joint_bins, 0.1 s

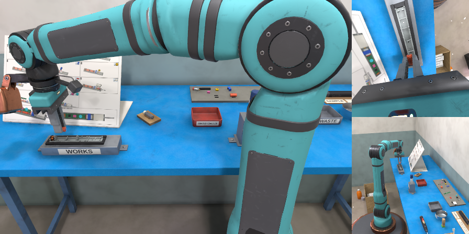R joints -64 -3 106 0 77 -27, 311 505 79, 0 -1 -100, -100 -2 0, 13. Camera -250 168 460, 85 1 -53, 1 -100 0

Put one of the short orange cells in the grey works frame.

128 128 129 128 127 128 0
